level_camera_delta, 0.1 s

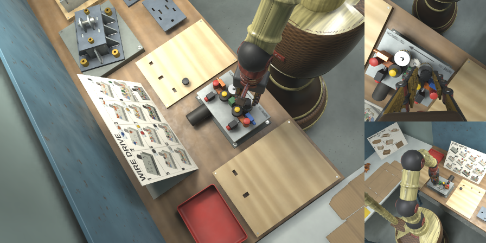R 79 901 365, 0 100 0, 93 0 -37, 35. Camera 1007, -15 94 31, 99 15 0

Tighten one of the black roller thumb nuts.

R500500499500487500505
